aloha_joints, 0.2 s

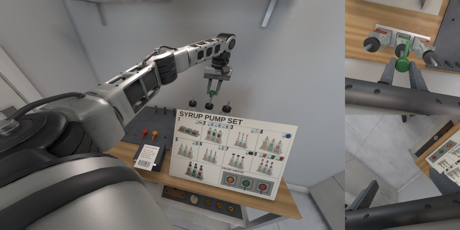R joints -18 132 40 102 -48 94 -145, 371 -284 432, 0 0 -100, 0 100 0, 110. L joints 93 25 -81 39 84 -99 42, 610 279 267, 0 0 -100, -47 88 0, 29. Torso joints 480. Base. Head 44 40. Camera 101 60 543, 55 54 -64, 70 -71 0
[1.632, 0.429, -1.421, 0.678, 1.465, -1.723, 0.732, 0.26, -0.313, 2.295, 0.693, 1.789, -0.844, 1.647, -2.525, 1.00, 0.480, 0.000, 0.000, 0.000, 0.776, 0.690]

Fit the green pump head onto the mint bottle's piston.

[1.624, 0.429, -1.418, 0.675, 1.468, -1.722, 0.730, 0.21, -0.313, 2.295, 0.693, 1.789, -0.844, 1.647, -2.525, 1.00, 0.480, 0.000, 0.000, 0.000, 0.773, 0.690]
